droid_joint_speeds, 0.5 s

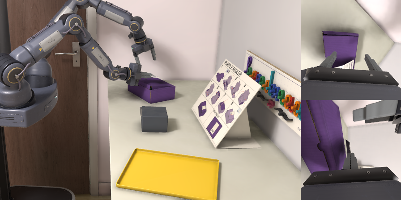R joints -49 76 -24 81 6 -41 94, 632 219 981, 82 54 -18, 15 10 98, 0. L joints 6 36 3 76 -39 54 -43, 614 333 1024, 28 19 -94, 78 53 34, 90. Torso joints 551. Base. Camera 660 -1598 1518, -1 94 -35, 100 2 4

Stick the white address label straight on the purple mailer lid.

[-0.09, 0.04, 0.00, -0.02, 0.11, 0.01, -0.05, 0.96, 0.00, 0.00, 0.00, 0.00, 0.00, 0.00, 0.00, 0.18, -0.001, 0.000, 0.000, 0.000]
